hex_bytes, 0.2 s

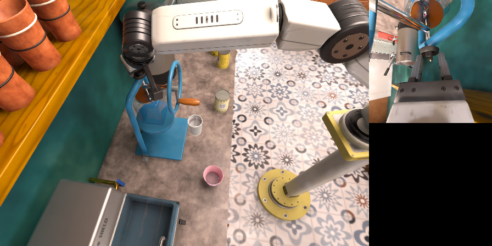R -159 360 398, -32 84 44, -81 1 -59, 32. Camera 1566, -7 85 52, 100 8 0

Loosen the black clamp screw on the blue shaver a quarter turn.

800800800800800800FFF
